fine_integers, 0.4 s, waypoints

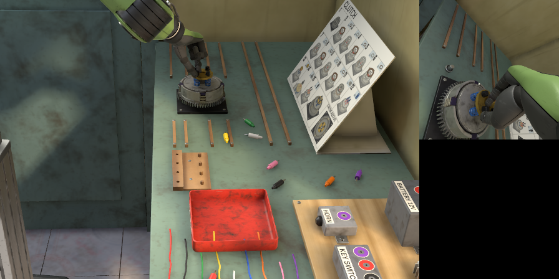R 356 -503 107, -10 -38 -92, 94 -34 4, 5, tips 15 33 124, 16 59 125, 7 45 63, -10 43 56. Base. Camera -1140 -619 814, 85 4 -53, 7 -100 3
35607,-50294,10739,23362,16274,-4383,465,1527,3278,12371,1602,5946,12451,671,4542,6253,-987,4284,5607,0,0,0

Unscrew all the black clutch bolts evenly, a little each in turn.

35651,-50249,11017,23359,16259,-4383,679,1527,3078,12371,1500,6263,12553,672,4339,7088,-987,4184,6107,-9,0,-6
